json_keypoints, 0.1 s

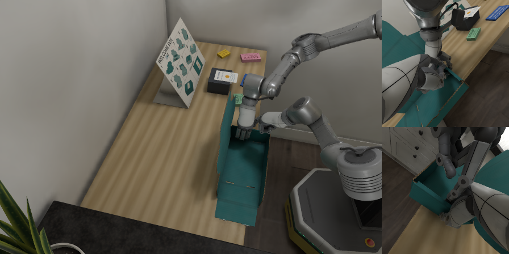R 638 -32 819, 4 -14 -99, 19 97 -13, 4, tips 18 43 131, 24 63 134, 7 63 134, -11 64 130. L 556 23 889, -3 2 -100, -87 49 4, 0, tips 27 -85 102, 31 -119 131, 5 -44 70, -11 -40 63. Base. Camera 818 811 1806, 5 -66 -75, -100 -7 0
{"right": {"points": [633.8, -15.1, 937.7, 636.0, -43.5, 820.5, 640.5, -20.0, 817.4], "thumb": [17.5, 42.8, 131.4], "index": [24.0, 62.7, 134.2], "middle": [6.5, 63.4, 133.5], "ring": [-10.9, 64.1, 130.3]}, "left": {"points": [559.6, 20.2, 1008.7, 547.2, 27.4, 889.2, 564.7, 17.7, 888.4], "thumb": [27.3, -85.5, 101.6], "index": [31.2, -119.0, 130.7], "middle": [5.3, -43.9, 69.9], "ring": [-10.8, -40.4, 63.1]}, "base": [0.0, 0.0, 0.000]}

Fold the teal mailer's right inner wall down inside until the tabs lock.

{"right": {"points": [634.3, -16.0, 934.6, 636.6, -42.9, 817.2, 640.4, -23.5, 814.5], "thumb": [16.1, 66.5, 120.8], "index": [22.1, 43.3, 125.4], "middle": [5.8, 54.1, 129.8], "ring": [-10.9, 61.7, 129.6]}, "left": {"points": [560.1, 20.7, 997.8, 547.6, 28.0, 878.2, 565.1, 18.2, 877.5], "thumb": [27.5, -85.5, 102.8], "index": [31.1, -119.4, 130.6], "middle": [5.5, -43.6, 69.8], "ring": [-11.0, -40.3, 63.0]}, "base": [0.1, 0.0, 0.000]}
